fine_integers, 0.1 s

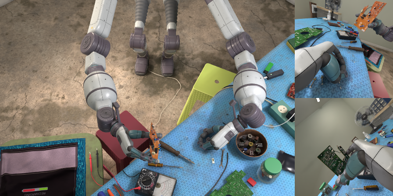R 1138 41 166, 12 99 -5, 97 -10 20, 69, tips 21 -5 154, 21 119 155, 8 49 133. L 1000 239 1, -25 -68 -69, -94 33 1, 0, tips 25 -44 133, 28 -67 136, 9 -55 85. Camera 1746 44 1397, -56 -3 -83, -6 100 0
113796,4071,16568,-12421,-13484,-14072,6917,2064,-540,15374,2116,11927,15496,758,4906,13315,100019,23869,66,14005,-19668,5862,0,2479,-4365,13343,2798,-6679,13588,858,-5489,8488

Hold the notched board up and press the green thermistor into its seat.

113807,4065,16571,-12423,-13484,-14072,5406,2206,2802,15584,2332,8563,15686,749,4880,13237,100018,23868,51,13998,-19661,5859,210,2479,-3919,13342,2748,-7238,13589,859,-5493,8599
